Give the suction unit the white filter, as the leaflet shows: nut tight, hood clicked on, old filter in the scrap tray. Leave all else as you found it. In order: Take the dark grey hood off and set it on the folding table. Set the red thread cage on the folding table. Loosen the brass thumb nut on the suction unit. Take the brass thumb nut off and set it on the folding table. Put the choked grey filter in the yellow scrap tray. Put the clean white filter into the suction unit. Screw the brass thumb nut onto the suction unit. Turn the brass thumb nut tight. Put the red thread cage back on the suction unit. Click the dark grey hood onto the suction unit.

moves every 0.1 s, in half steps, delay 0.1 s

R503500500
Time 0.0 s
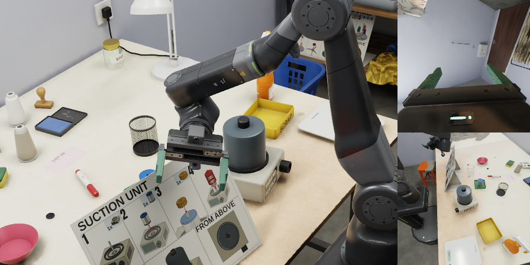C534 R479696497494507400598520495110e546626531

R507500511506498502500
R514504527515496504500
R522506546523494506500
R528508558531492509500
R530510565534492512500
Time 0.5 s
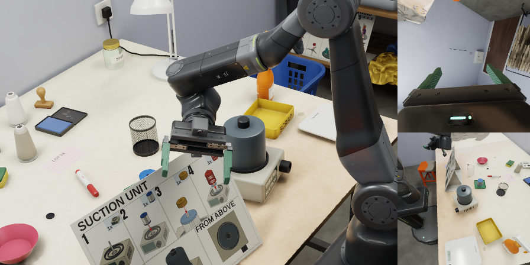C534 R482698505496520402597523501110e549625532

R532510566535492510500
R532510566535490510500
R530510568535490510500
R530510568535490510500
R530510568535490510500
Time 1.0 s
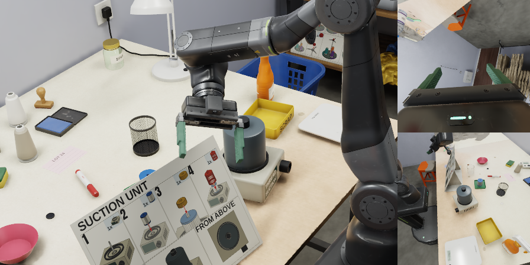C534 R490700523500550413594531518110e557623531

R530510568537490512500
R529508569537490512500
R528508571535490510500
R528508571535490510500
R528508571535492510500
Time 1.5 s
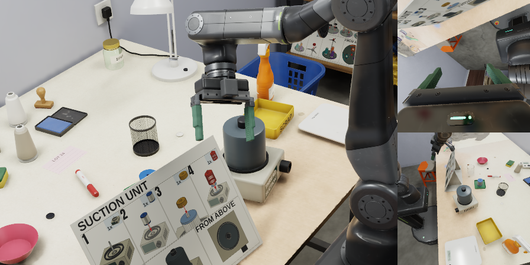C534 R498703542500575434588531536110e564621528

R528508571537492512500
R528508571537490512500
R528508571537490509500
R527506572537490509500
R527506572537490512500
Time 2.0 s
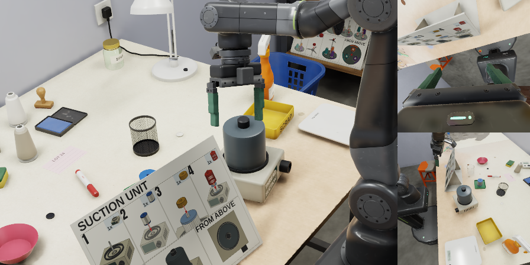C534 R505705562496592461581525552110e571621525

R527504572537492512500
R527504572535492510500
R525504574535490510500
R525504574538490510500
R527504572538492510500
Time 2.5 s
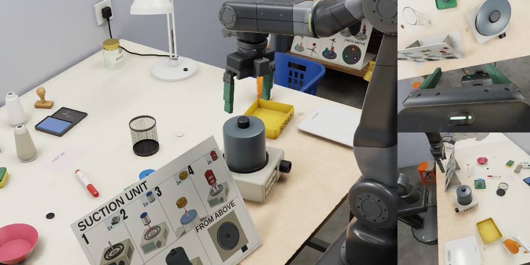C534 R511706582488599492574514566110e577620521

R527502572535492510500
R522500566532492511500
R517500552527494508500
R512500533517496504500
R504500514509498502500
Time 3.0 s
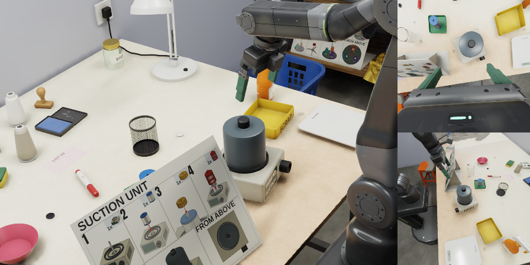C534 R517706599479596518569502572110e581620518

R500500503
hold
R500500500500500500460
R497506507500500500460
R489514520500502500460
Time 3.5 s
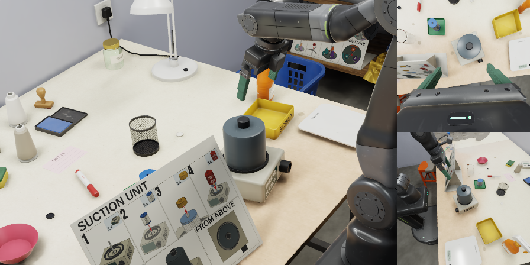C534 R517707600478596520568500573110e581620517

R483536535500504500500
R477560545502506501460
R476578550502504501469
R476582550502504501500
R478584544502504501500
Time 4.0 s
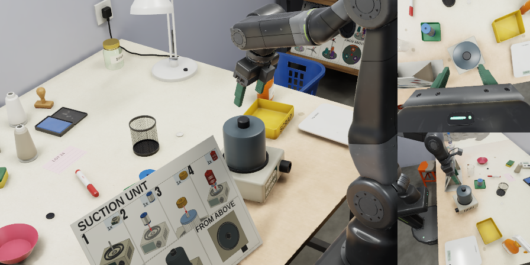C534 R512721611479595521571500571070e570621528

R481584536503504502500
R490572522
R497552507
R500534500
R501524498
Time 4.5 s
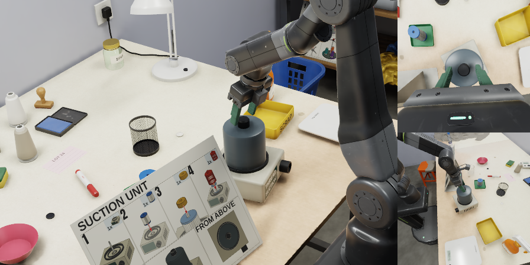C534 R508740618478595523572500569056e557625542

R501514498
R501506498
hold
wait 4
R500498497
hold
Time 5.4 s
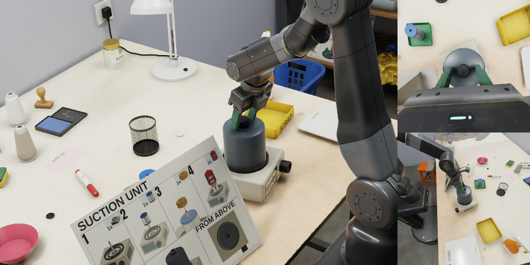C534 R508743618478595523572500569056e555625544

R501498498
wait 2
R501498498500500500460
R501498498500500500460
R501500498500500500460
hold
R501500498500500500460
R501498498500500500468
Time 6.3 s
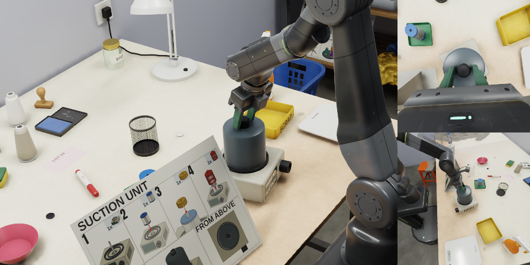C534 R508742617478595523572500569033e556625544

R501494498
R501480498
R501458498
R501434498
R501416498
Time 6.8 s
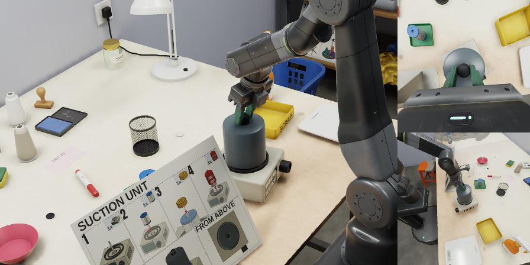C534 R508738617478595523572500569031e558624542

R501408498
R504410501
R521414506500504500500
R543428514500510500500
R569460522500518500500
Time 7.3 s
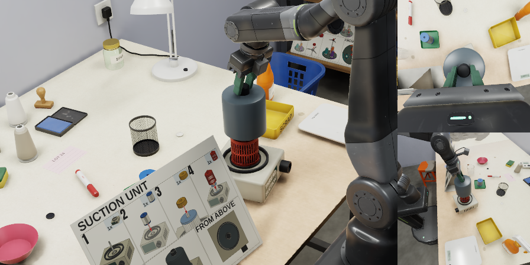C534 R510715618479595523573500568031e567621533

R587494529500522500500
R593520531500524500500
R592534530501524498500
R587544529501524498500
R584550526501522498500
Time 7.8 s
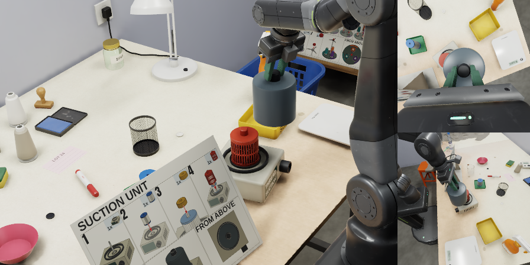C534 R532714626483595526585501553031e572621531

R578558524501520498500
R574564523500520500500
R568574521500518500500
R559580519501516498500
R547586515500514497500
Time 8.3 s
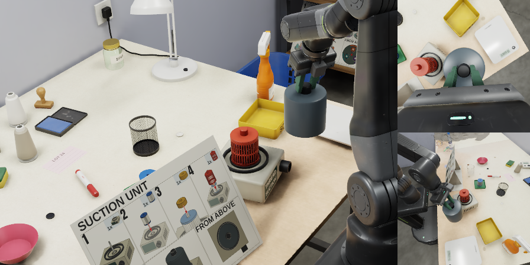C534 R553731633488595529593501536031e571622540

R538590510500510500500
R525592504500506500500
R512584502
R503560500
R502536497
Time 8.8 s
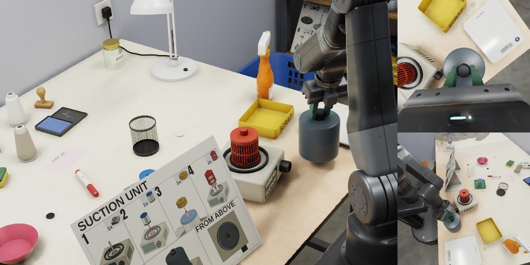C534 R562756636491595530596500528031e566629561

R501522496
R500516497
hold
hold
R500498497500502500519
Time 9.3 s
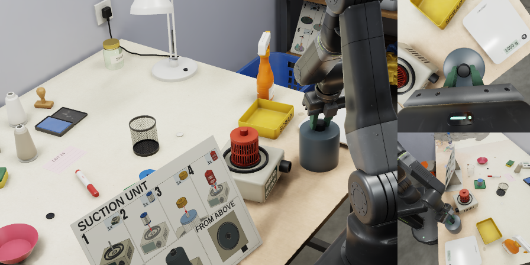C534 R562761636491595530596500528031e566630564

hold
hold
hold
hold
R500500500
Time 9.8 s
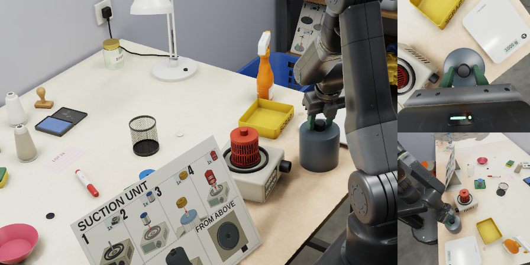C534 R562761636491595530596500527050e565630564

R500500500500500500496
R500482497
R500454497
R487432494502496501500
R464422487503490500500
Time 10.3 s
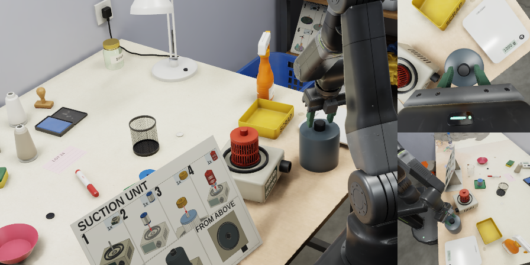C534 R562757636491595530596500527047e566629561

R441430478503484500500
R423446472502480501500
R411460470502476501500
R407468469502474501500
R404476467502474501500
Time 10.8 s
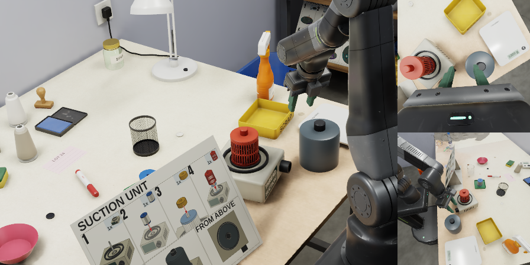C534 R543740629486594530590500544046e566623543

R402482465502474501500
R402490465502474501500
R402500465500476503500
R413520468500478503500
R428544475502482504500
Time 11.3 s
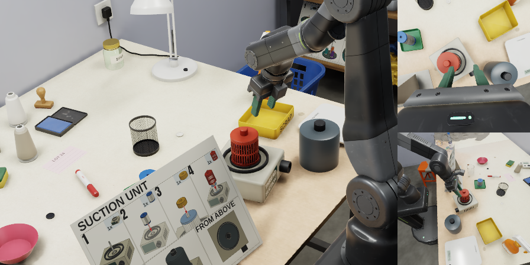C534 R519737621479594527579499562046e562623540

R454556484500488503500
R481554492
R497538498
R501516498
hold
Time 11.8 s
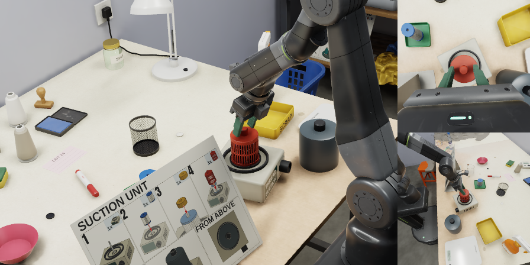C534 R508749617476594526573500569046e553626547

hold
R501500498502500501460
R501500498500500500460
R501498498500500500460
R500498500500500500462
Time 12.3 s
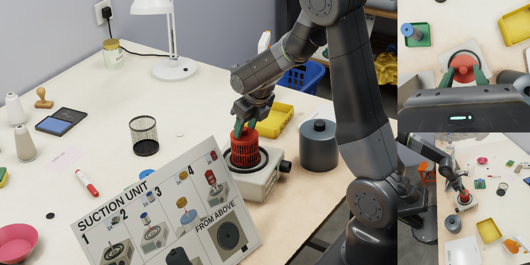C534 R508749617475593526573500569038e553627547

hold
R501500498
hold
R501480498
R501450498
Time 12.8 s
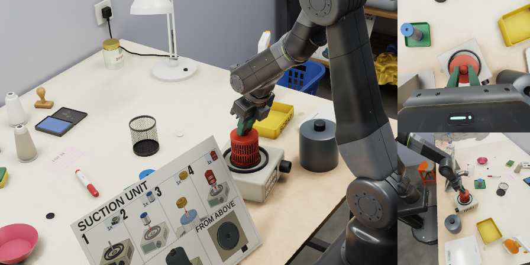C534 R508749617475593526573500569021e553627547

R501422498
R501406498
R493410518
R484428546500504500500
R473464576500508500500
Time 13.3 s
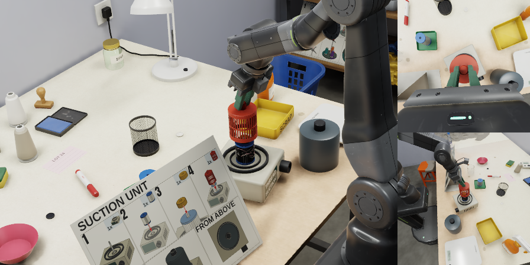C534 R507728620475593526573500569021e562623538

R468500592500508500500
R464526597500508500500
R464538597503508500500
R466546593503506500500
R469550590502506501500
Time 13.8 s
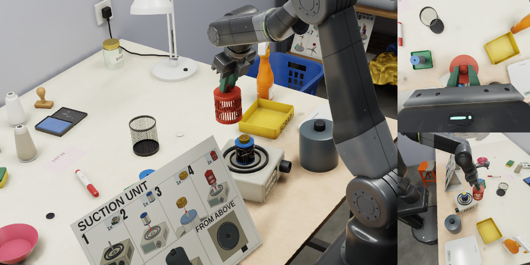C534 R498731645478594527578500563021e550630555

R468554587502506501500
R468558585502504501500
R470564579502504501500
R473570576502504501500
R476578562
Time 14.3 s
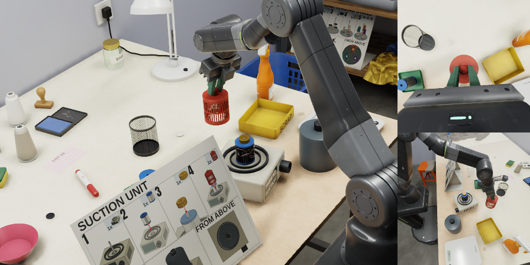C534 R489748668479594528580500559021e537645576

R482586545502502501500
R490574525
R497548510
R501526498
R501518496
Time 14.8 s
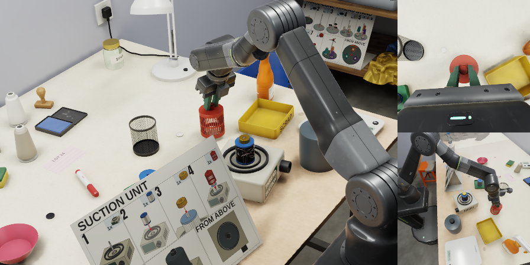C534 R486766677479593529581500558021e529660589

R500512497
hold
hold
R500498497500500500520
hold
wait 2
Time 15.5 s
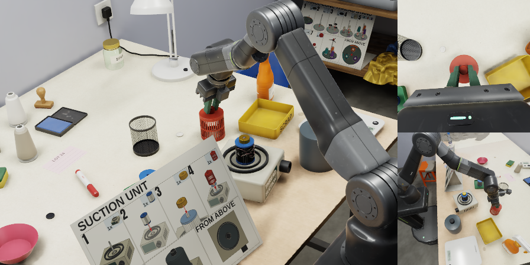C534 R486768677479593529581500558027e529661589

hold
hold
R501492498500500500507
R501472498
R502450494500504500500
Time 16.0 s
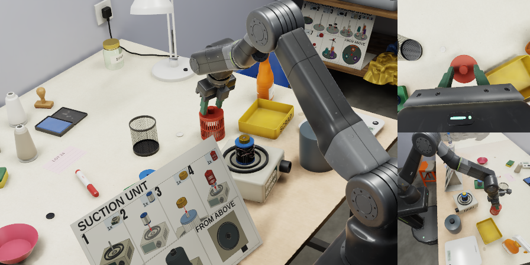C534 R486767677479593529581500558048e529661589

R507440482494516501500
R511442470488526503500
R516450454485530503500
R521460442485532503500
R523468436485532503500
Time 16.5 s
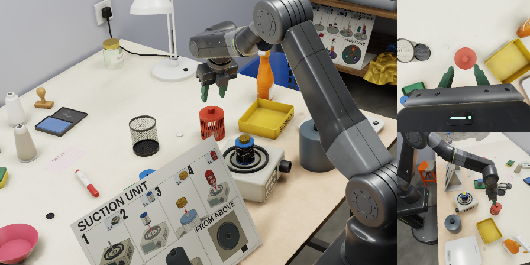C534 R489753670482595524591506541048e532653583

R524472432486532502500
R525476430486532502500
R526480429486532499500
R526484429486532499500
R526486426486532499500
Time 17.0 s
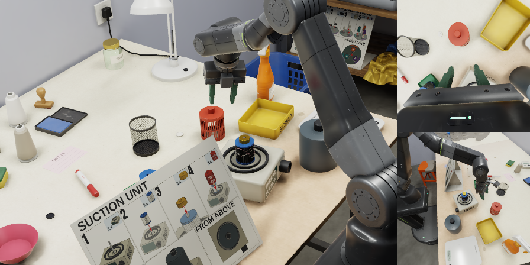C534 R496747652488598516599511511048e538642572

R527488424487532497500
R527490424487534497500
R529494426487534497500
R529500426488532496500
R528506423489532494500
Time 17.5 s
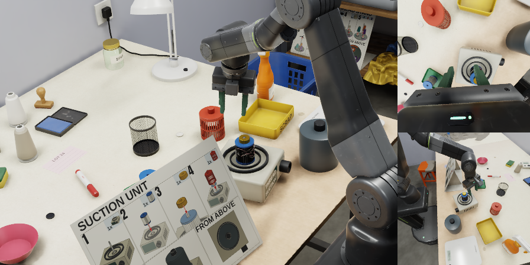C534 R503745632493600507597508478048e543634561

R527514427489532494500
R521530442489532494500
R514544460492528494500
R509546479495516496500
R503536493
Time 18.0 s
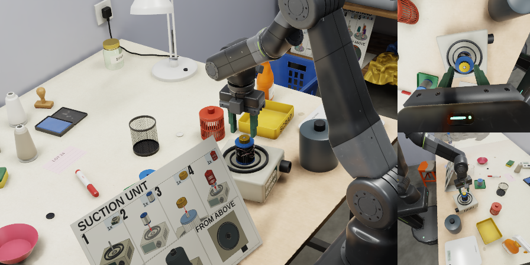C534 R509752617500600500588500452048e544632556

R501518498
hold
R501498498
hold
R501498498500500500460
R501498498500500500460
R501498498500500500460
hold
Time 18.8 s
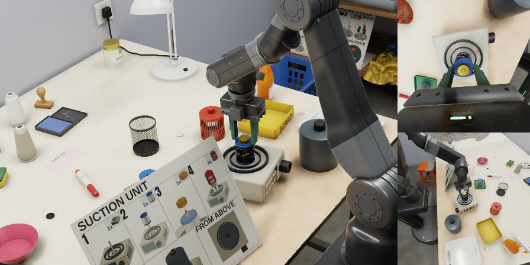C534 R509756617500600500587500451048e542634558

R501498498500500500469
hold
R502498497500490500500
R502498497500454500500
R501498498500418500500
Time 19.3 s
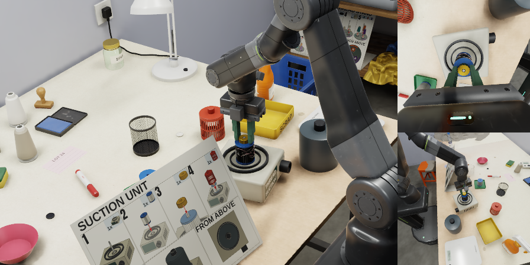C534 R509756617500600500589500454029e542634558

R501498498500402500500
R501498498500398500500
R501498498500398500500
R501498498500398500500
R501496498500398500500
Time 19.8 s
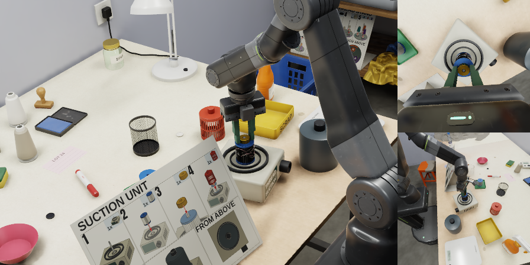C534 R509756617500600500593500538029e542634558

R501496498500400500500
R501496498500400500500
R501496498500398500500
R501496498500398500500
R501496498500400500500
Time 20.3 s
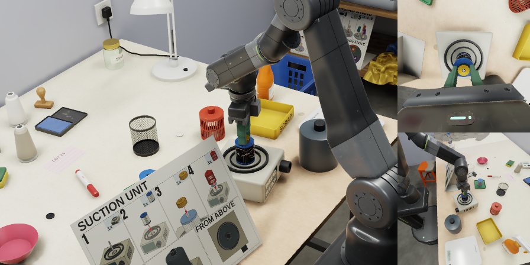C534 R509756617500600500523500597029e542634558

R501494498500400500500
R501494498500398500500
R502494497500398500500
R502494497500398500500
R502494497500398500500
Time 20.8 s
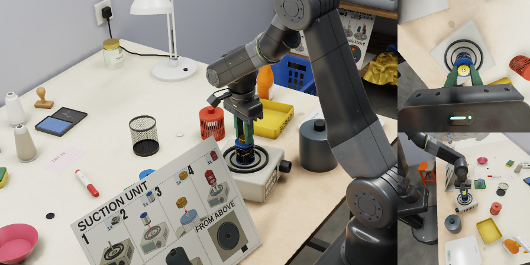C534 R509756617500600500434500575029e542634558

R502494497500400500500
R502494497500400500500
R502492497500398500500
R502492497500398500500
R502492497500408500500
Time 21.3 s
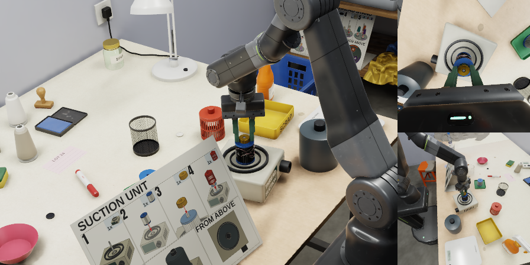C534 R509756617500600500401500490029e542633558

R502492497500446500500
R502492497500482500500
hold
hold
R502492497500502500510
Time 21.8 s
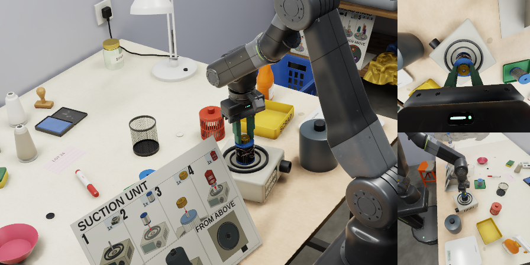C534 R509756617500600500414500449029e542633558

R502492497500502500508
hold
hold
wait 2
R500502500500510500500
R501500498500550500500
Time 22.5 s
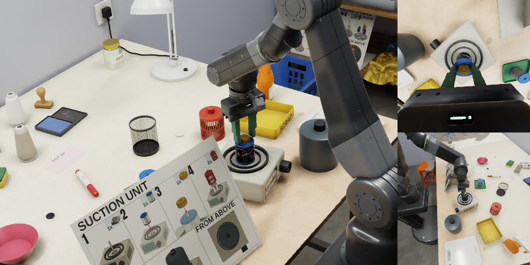C534 R509755617500600500414500449037e543633558

R501500498500590500500
R500498497500608500500
R500498497500610500500
R501498498500610500500
R501500498500612500500
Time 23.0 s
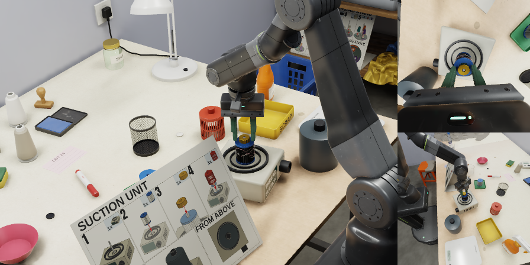C534 R509755617500600500403500523037e542633558

R501500498500612500500
R501500498500610500500
R501498498500610500500
R501498498500610500500
R501498498500610500500
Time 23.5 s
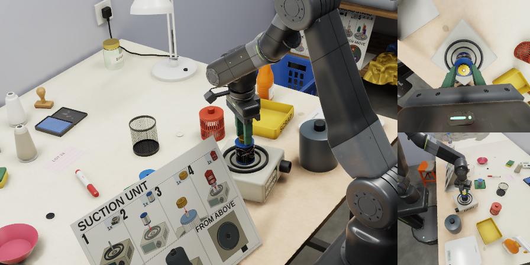C534 R509755617500600500471500596037e542633558

R501500498500612500500
R501500498500612500500
R501500498500610500500
R501498498500610500500
R501498498500610500500
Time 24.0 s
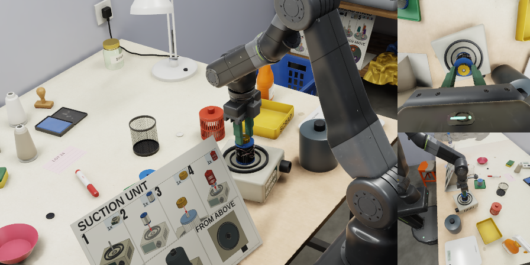C534 R509756617500600500568500573037e542634558

R502498497500610500500
R502500497502610501500
R501500498502612501500
R501498498500612500500
R501498498500610500500
